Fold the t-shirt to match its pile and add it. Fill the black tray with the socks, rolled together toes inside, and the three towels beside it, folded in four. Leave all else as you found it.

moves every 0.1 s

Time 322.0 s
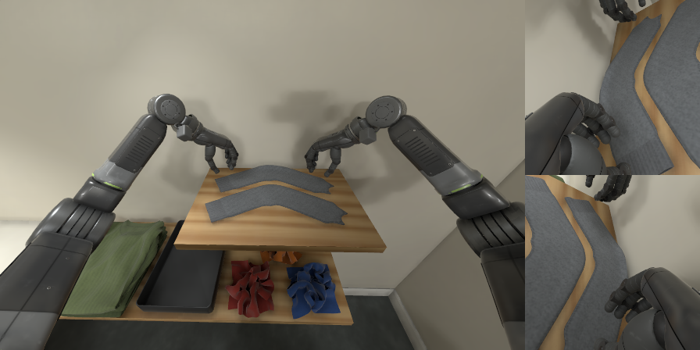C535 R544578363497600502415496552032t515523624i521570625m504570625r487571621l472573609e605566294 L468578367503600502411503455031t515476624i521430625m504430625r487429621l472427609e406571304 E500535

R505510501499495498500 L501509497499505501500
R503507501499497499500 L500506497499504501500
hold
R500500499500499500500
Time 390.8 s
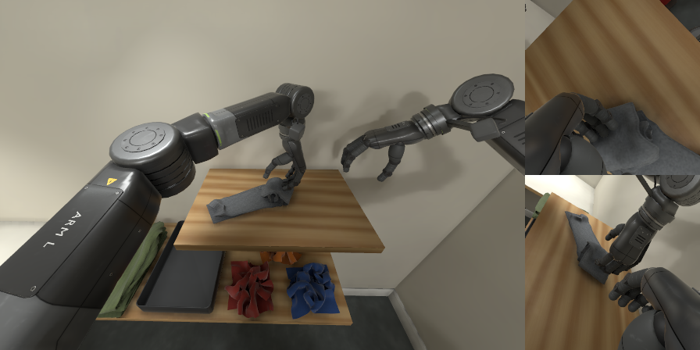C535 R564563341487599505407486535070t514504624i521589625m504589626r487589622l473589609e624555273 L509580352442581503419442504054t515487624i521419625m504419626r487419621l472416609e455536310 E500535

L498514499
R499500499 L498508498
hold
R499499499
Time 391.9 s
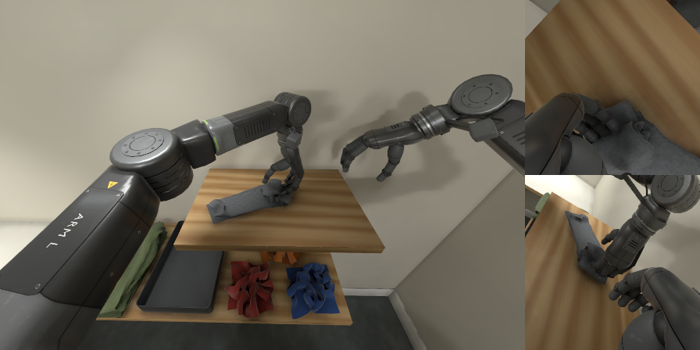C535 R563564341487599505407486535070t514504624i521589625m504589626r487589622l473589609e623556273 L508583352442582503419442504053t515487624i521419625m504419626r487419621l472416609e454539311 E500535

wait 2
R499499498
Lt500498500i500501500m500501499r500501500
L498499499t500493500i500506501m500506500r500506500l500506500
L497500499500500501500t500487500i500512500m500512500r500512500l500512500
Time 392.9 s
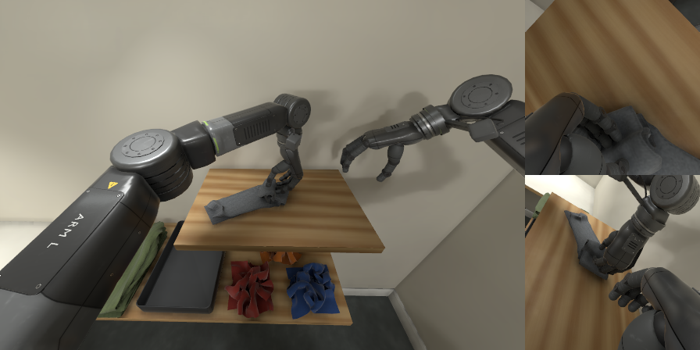C535 R563564341487599505407486535070t514504624i521589625m504589626r487589622l473589609e624556273 L508584352441581503419441504017t515470625i521437626m504437625r487437622l472435609e453540311 E500535

L498501499500500499500t500497500i500504500m500504500r500504500l501504500
Lm500501500r500505500l501504500
L498500498t500494498i500504499m500502499r500507500l500507500
L498501498t501489497i500507498m500504499r500506500l500506500
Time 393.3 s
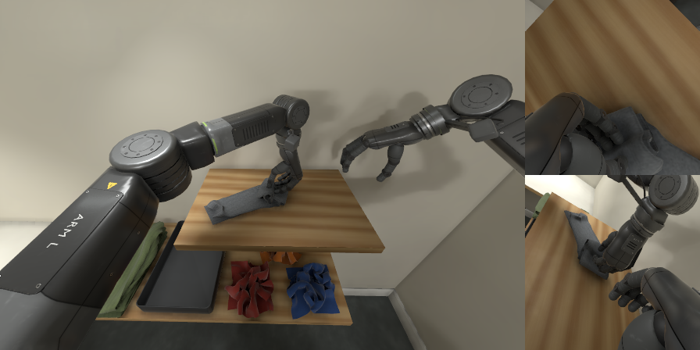C535 R563564341487599505407486535070t514504624i521589625m504589626r487589622l473589609e624556273 L508585352442581503419442504011t515466624i521441625m504440625r487443622l472441609e453540312 E500535

Lt501490497l500504500
L498501499
Lr500502500l500502500
Lt499501500
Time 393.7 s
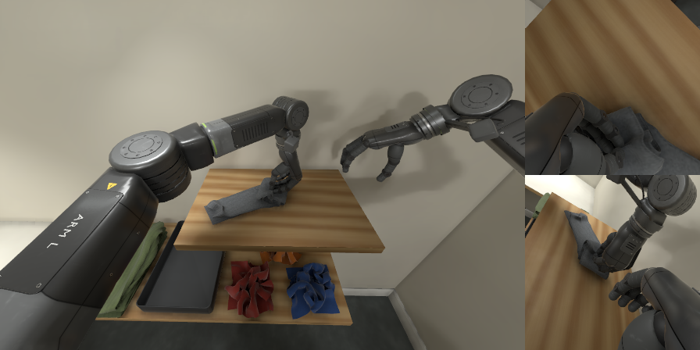C535 R563564341487599505407486535070t514504624i521589625m504589626r487589622l473589609e624556273 L507586352442581503419442504000t516459622i521445624m504443624r487446622l472444609e452540312 E500535

L499500499t499503501i500500501
Lt499504502i500499501l500501500
L499500498t500504502r500501500
L499500498500500499500t500503501l500501500
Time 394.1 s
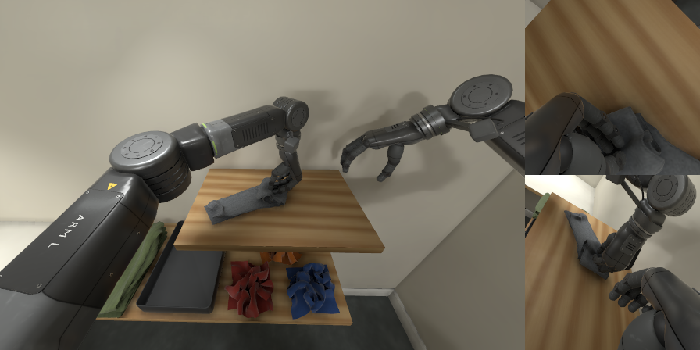C535 R563564341487599505407486535070t514504624i521589625m504589626r487589622l473589609e624556273 L507586352442581503419442504004t515463623i521445625m504443624r487447622l472445609e452541312 E500535

Lr500502500l500501500
hold
Lm500500501
Lt500501501
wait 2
Lm500501500l500501500
Lt500499500r500501500
L498498499500500497500
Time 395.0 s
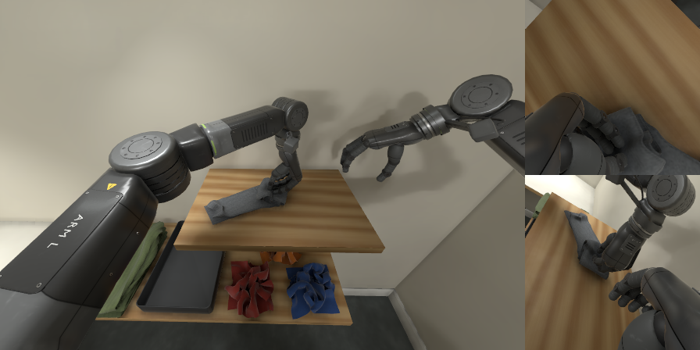C535 R563564341487599505407486535070t514504624i521589625m504589626r487589622l473589609e624556273 L508586352443582503418443504005t515465624i521445625m504444625r487449622l472447609e452541312 E500535

L498496499500500493500l501501500
L497493499500499489500
L496492499500499486500i500501500
L497492499499500485500
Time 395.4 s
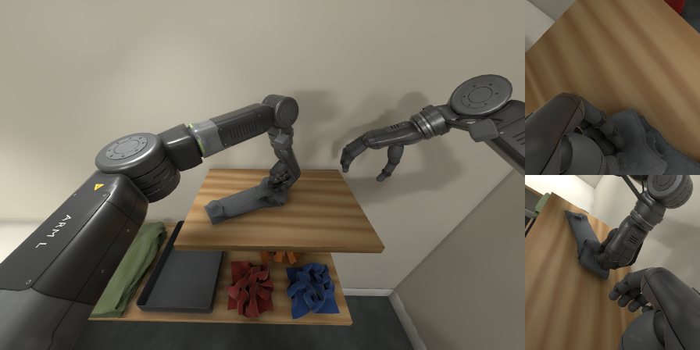C535 R563564341487599505407486535070t514504624i521589625m504589626r487589622l473589609e623556273 L508585352451587503413451504005t515464624i521445625m504444625r487449622l473447609e445542313 E500535

L498493499499500485500
L498494499499500485500r500501500l500501500e478506501
L498495498499500485500
L498495498500500485500
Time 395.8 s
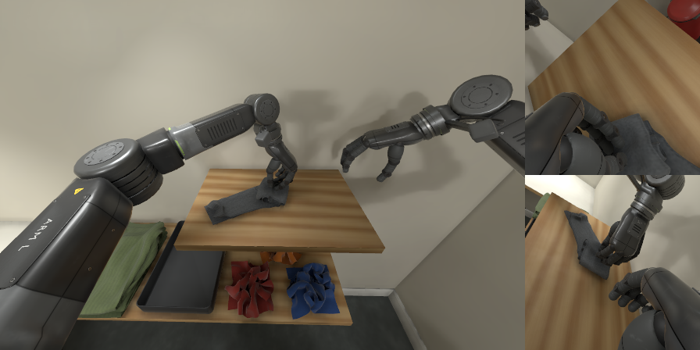C535 R563564341487599505407486535070t514504624i521589625m504589626r487589622l473589609e624556273 L508583352473596501404473504004t515464624i521446625m504444625r487450622l473448609e435545313 E500535

L498496499500500485500t500503500i500494501m500496500r501491500l500492500
L498496499499500486500l500491500
L499497499499500491500t500502500m500496500r500491500l500493500
Lr500495500l500495500
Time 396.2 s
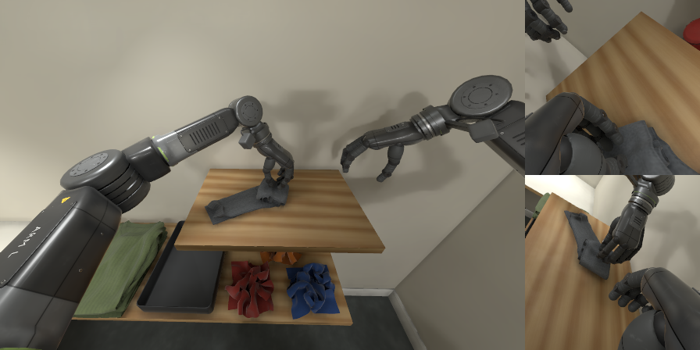C535 R563564341487599505407486535070t514504624i521589625m504589626r487589622l473589609e624556273 L509582352490600500401490505011t515467624i521440626m504440625r488442622l473440609e428550313 E500535

hold
Lt500501500m500499500r500498500l500497500
L498495499t500506500i500494500m500494500r500493500l500493500
L497491499t500512500i500488499m500488500r500490500l500488500
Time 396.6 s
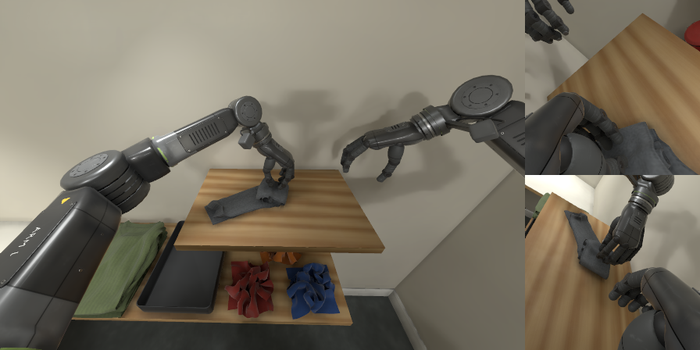C535 R563564341487599505407486535070t514504624i521589625m504589626r487589622l473589609e624556273 L509581352490600500401490505014t515468624i521439626m504438625r488437622l473436610e428550313 E500535

L497488499t500516500i500484500m500486500r500485500l499485500
L496488498t500514500i500486500m500487500r500487500l500487500
L494489498500502498500i500492500
L492492499500504496500
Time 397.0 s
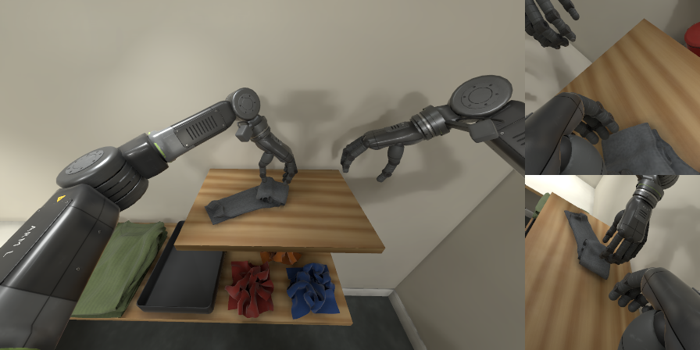C535 R563564341487599505407486535070t514504624i521589625m504589626r487589622l473589609e624556273 L508578352491600500401491505045t515483624i521423626m504423625r488423622l472421610e428548312 E500535

L488496500499507494500
L485497500499509492500
L485498499499510491500
L487498499499510491500
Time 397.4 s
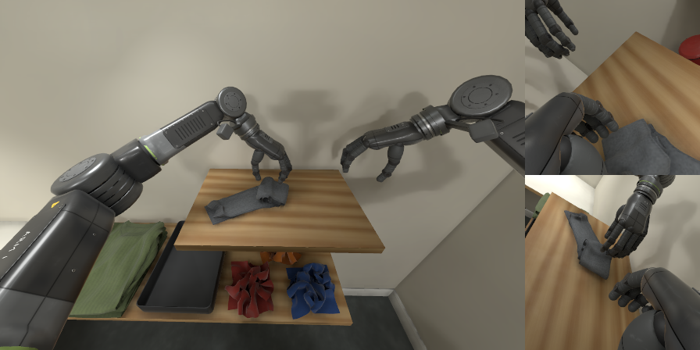C535 R563564341487599505407486535070t514504624i521589625m504589626r487589622l473589609e624556273 L504576352500600500401500515049t515486624i521421625m504421625r488421622l472419610e423552312 E500535

L492500499499508493500
L496504499
L499508498
L499511498
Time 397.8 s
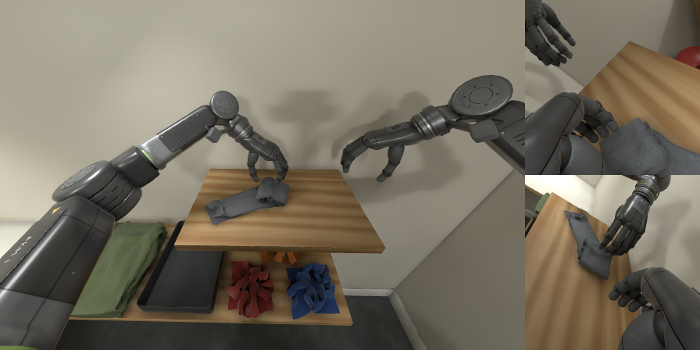C535 R564564341487599505407486535070t514504624i521589625m504589626r487589622l473589609e624556273 L502577352508600499403508524049t515486624i521421625m504421625r488421622l472419610e422555312 E500535

L498513499
L498512499
L499512499
L499511498
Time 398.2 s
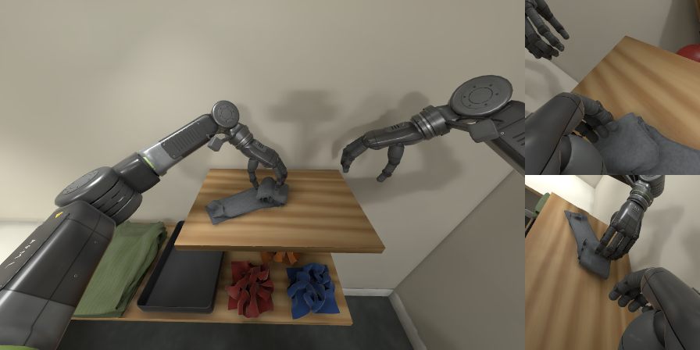C535 R563564341487599505407486535070t514504624i521589625m504589626r487589622l473589609e624556273 L502582352508600498403508523049t515486624i521421625m504421625r488421622l472419610e421558312 E500535

L499509499e498502499
L499507499
L499505499
L499504498
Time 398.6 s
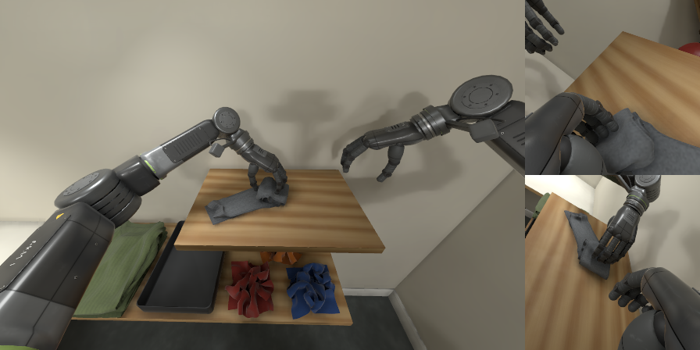C535 R563564341487599505407486535070t514504624i521589625m504589626r487589622l473589609e624556273 L502586352507600498403508523049t515486624i521421625m504421625r488421622l472419610e421559311 E500535

L499502499
hold
hold
hold
L498501498t500494500i500504500m500504500r500505500l500502500
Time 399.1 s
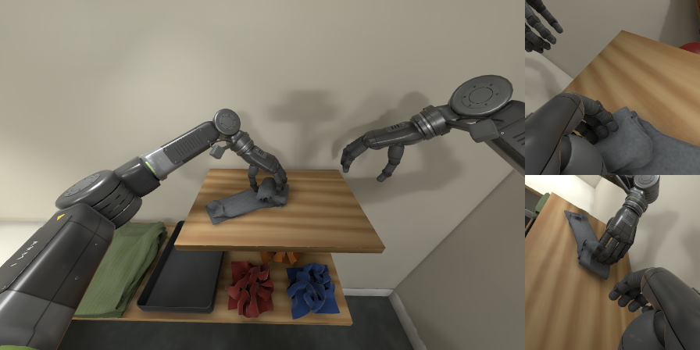C535 R564564341487599505407486535070t514504624i521589625m504589626r487589622l473589609e624556273 L502587352507600498403508523049t515486624i521421625m504421625r488421622l472419610e421560311 E500535

L497503498i500505500m500505500l500503500
L496503499t500494500i500505500m500505500r500505500
L495501500t500495500i500505500m500505500r500505500l500503500
L495500500t500496500i500505500m500505500r500505500l500503500
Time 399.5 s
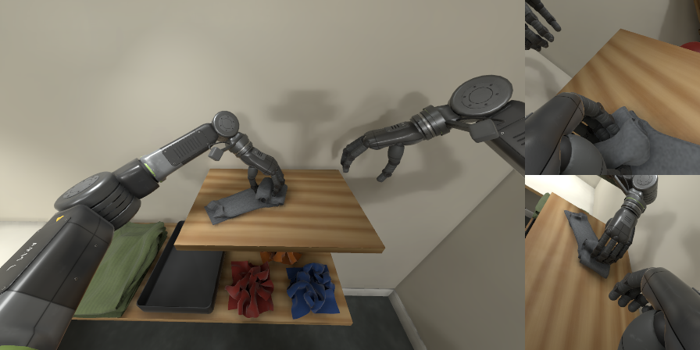C535 R563564341487599505407486535070t514504624i521589625m504589626r487589622l473589609e624556273 L501589352508600498403508523036t515479625i521427625m504427625r488427622l472423610e420561311 E500535

L495499499t500496500i500505500m500505500r500505500l500503500
L495499499t500496500i500505500m500505500r500505500l500503500
L495499499t500496500i500505500m500505500r500505500l500503500
L496499500500500503500t500495500i500506500m500505500r500505500l500504500
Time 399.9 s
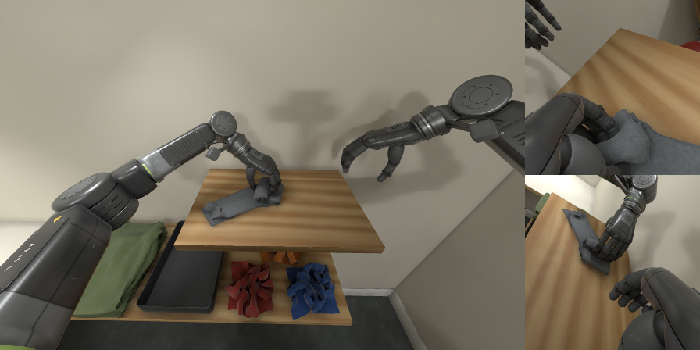C535 R563564341487599505407486535070t514504624i521589625m504589626r487589622l473589609e624556273 L499589353507600498403508523026t515474625i521433626m504433625r488434622l472427610e419561311 E500535

L497499500501501506500t500495500i500506500m500505500r500505500l500504500
L497499500t500495500i500506500m500505500r500505500l500504500
L496500499t500495500i500506500m500505500r500506500l500505500
L495500499500500501500t500495500i500507500m500505500r500506500l500506500
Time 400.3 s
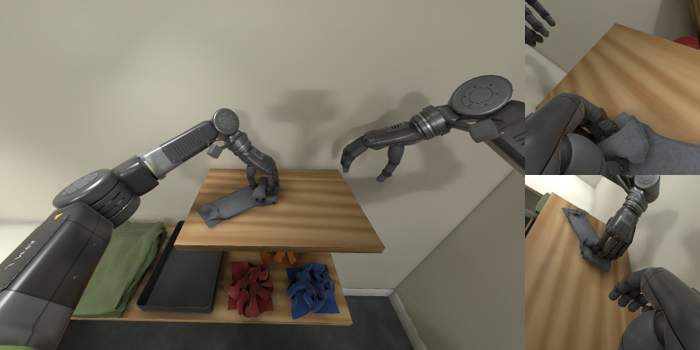C535 R563564341487599505407486535070t514504624i521589625m504589626r487589622l473589609e624556273 L498588353502600499403502524016t515470625i521438626m504439626r488440622l472432610e420559311 E500535

L494500499t500494500i500507500m500505500r500506500l500506500
L495500500t500493499i500508499m500506499r500506500l500506500
L496500500t500492499i500509499m500506500r500506500l501506500
L497500500t500494499i500510498m500506499r500506499l501506500
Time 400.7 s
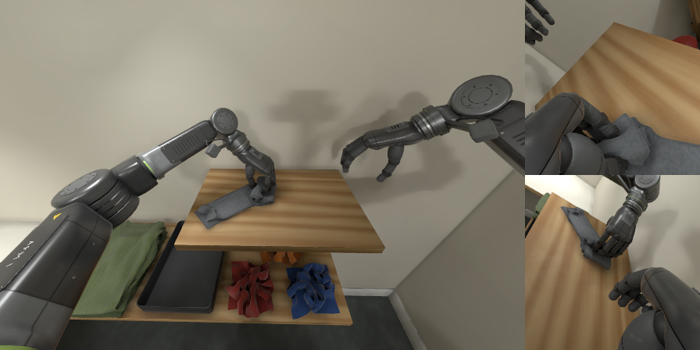C535 R563564341487599505407486535070t514504624i521589625m504589626r487589622l473589609e624556273 L497588353502600499403502524009t515468625i522443627m504444626r487447622l472440610e420559311 E500535

Lt500496499i499504498m500506499r500506499l500506499
Lm500507499r500506499l500506499
Ll500506500
Lm500507499l500505500
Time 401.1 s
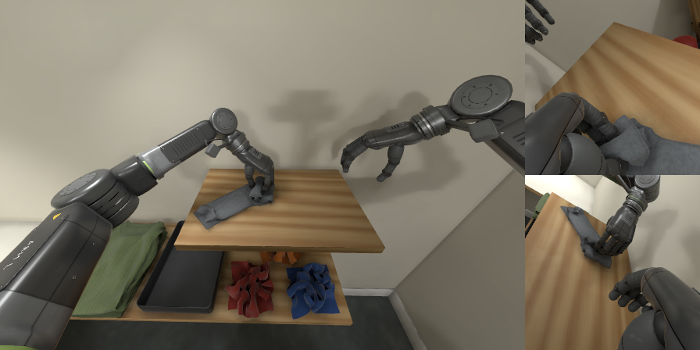C535 R563564341487599505407486535070t514504624i521589625m504589626r487589622l473589609e624556273 L497588353502600499403502524009t514470626i521444626m503447627r487452622l472447609e420559311 E500535

Lt501489497i500504499m501503498l500505500
Lt502481495i500508498m501504497
Lt502474491i499512496m501506496
Lt502474491i499512495
L499500498i499512495
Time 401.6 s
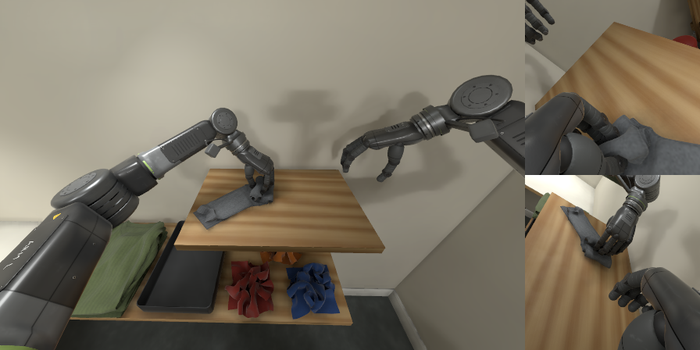C535 R563564341487599505407486535070t514504624i521589625m504589626r487589622l473589609e624556273 L497588354501600499403502524006t515467625i521445626m504447626r487452622l472451609e420559311 E500535

Lm501508496
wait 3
L500498498
L501496498
L503493498
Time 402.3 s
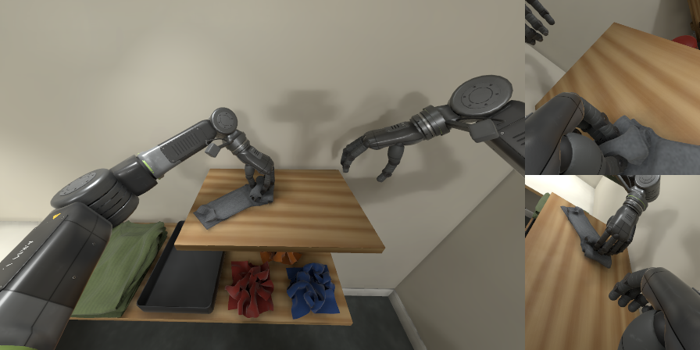C535 R563564341487599505407486535070t514504624i521589625m504589626r487589622l473589609e624556273 L497588353501600499403502524005t515467625i521446626m504447626r487452622l472451609e420559311 E500535

L504491498500501499500
L504489497
L504489497501501500500
L504490498501501500500
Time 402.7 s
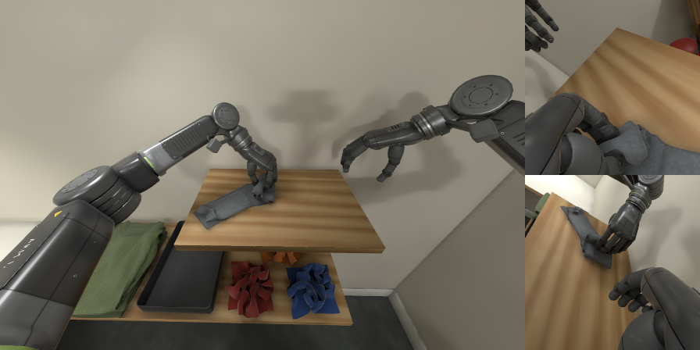C535 R564564341487599505407486535070t514504624i521589625m504589626r487589622l473589609e624556273 L499585353502600499403502525005t515466625i521446626m504447626r487452622l472451609e421557311 E500535

L503492498
L501494498500501500500
L500495498
hold
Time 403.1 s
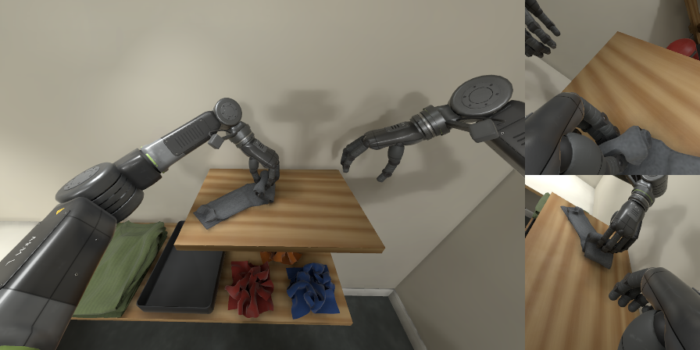C535 R563564341487599505407486535070t514504624i521589625m504589626r487589622l473589609e624556273 L500582352502600500404502527005t515466625i521446626m504447626r487452622l472451609e423556312 E500535

hold
hold
L503498499500500499500
L507497498500499499500
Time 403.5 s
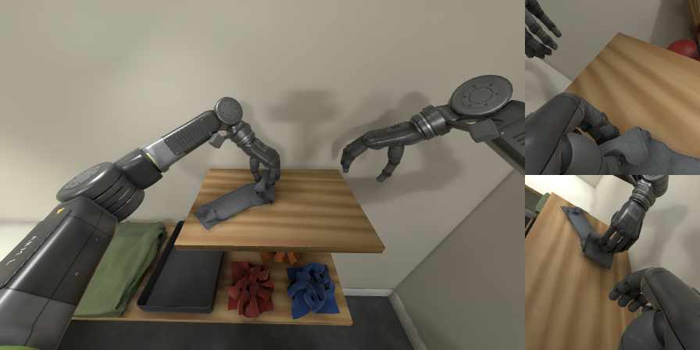C535 R563564341487599505407486535070t514504624i521589625m504589626r487589622l473589609e624556273 L501582352502600500404502526005t515466625i521446626m504447626r487452622l472451609e423556312 E500535

L512497498500499499500
L514497497500499499500
L515498497500498498500e508497502
L515498497
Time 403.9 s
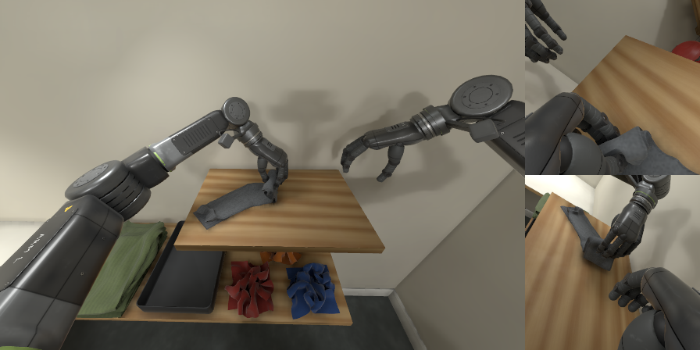C535 R563564341487599505407486535070t514504624i521589625m504589626r487589622l473589609e624556273 L507581352504600499403504524005t515466625i521446626m504447626r487452622l472451609e426555313 E500535

L515498497500498498500
L516499497499498498500
L515500498499498497500
L515500497499498497500
